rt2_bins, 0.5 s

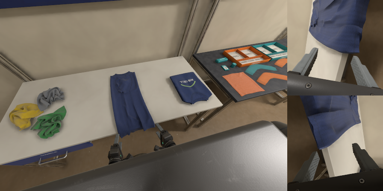R 317 -168 884, 89 17 -42, 43 0 90, 70. L 313 100 885, 90 -14 -42, -42 -1 -91, 70. Base. Head -14 54. Camera 120 -18 1603, 57 -14 -81, -25 -97 0

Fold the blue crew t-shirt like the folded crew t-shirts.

0 121 134 94 124 89 117 81 118 119 94 132 90 140 81 128 128 128 128 128
